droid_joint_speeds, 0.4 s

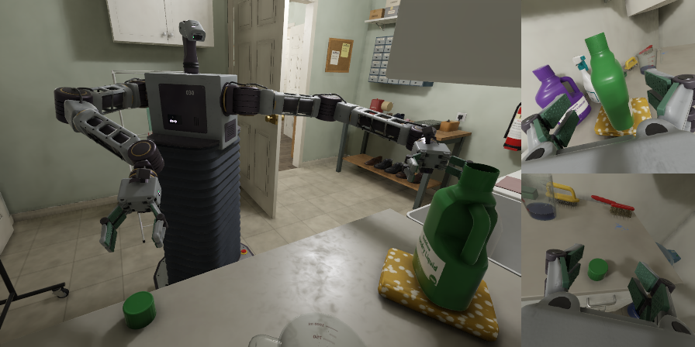R joints 90 0 -104 76 -149 47 -98, 695 228 1016, 78 40 -48, 45 -89 0, 85. L joints 97 122 -101 76 -11 46 91, 351 874 1119, 98 0 -18, 0 -100 -2, 112. Torso joints 351. Camera 1041 597 1364, -89 -25 -39, -28 96 3

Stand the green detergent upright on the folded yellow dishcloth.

done
